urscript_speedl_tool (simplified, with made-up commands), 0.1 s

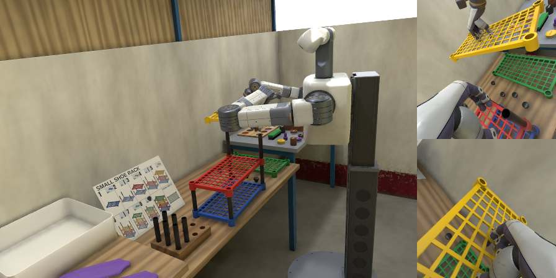R 147 497 1983, 0 100 -1, -95 0 31, 34, tips 16 11 124, 16 75 125, 6 45 63, -10 43 56, -22 42 51. L 208 481 1648, 0 100 0, 47 0 -88, 35, tips 15 -22 124, 24 -71 126, 7 -72 125, -10 -40 66, -22 -39 59. Base. Camera 848, -3 30 95, 100 10 0

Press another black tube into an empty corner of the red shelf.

right: speedl(in_tool([0.000, 0.000, 0.000, 0.00, 0.00, 0.00]), a=5)
right: rq_move(206)
right: set_thumb([0.000, 0.000, 0.000])
right: set_index([0.000, 0.000, 0.000])
right: set_middle([0.000, 0.000, 0.000])
right: set_ring([0.000, 0.000, 0.000])
right: set_little([0.000, 0.000, 0.000])
left: speedl(in_tool([-0.234, 0.044, -0.016, -0.01, -0.01, -0.46]), a=5)
left: rq_move(162)
left: set_thumb([0.000, 0.000, 0.000])
left: set_index([0.000, 0.000, 0.000])
left: set_middle([0.000, 0.000, 0.000])
left: set_ring([0.000, 0.000, 0.000])
left: set_little([0.000, 0.000, 0.000])
set_base([0.000, 0.000, 0.00])
